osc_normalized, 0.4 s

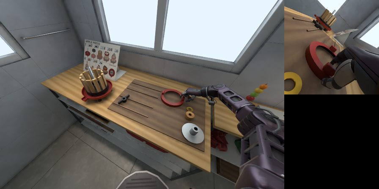R 570 -315 39, 17 32 -93, 44 82 36, 23, tips 12 15 105, 13 64 106, 5 36 62, -8 34 56, -18 32 50. Base. Camera 133 -6 526, 71 -3 -70, -4 -100 0

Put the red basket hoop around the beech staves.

[0.002, 0.001, -0.007, 0.000, 0.000, 0.000, 0.43, 0.000, 0.000, 0.000, 0.000, 0.000, 0.000, 0.000, 0.000, 0.000, 0.000, 0.000, 0.000, 0.000, 0.000, 0.000, 0.000, 0.000, 0.000]
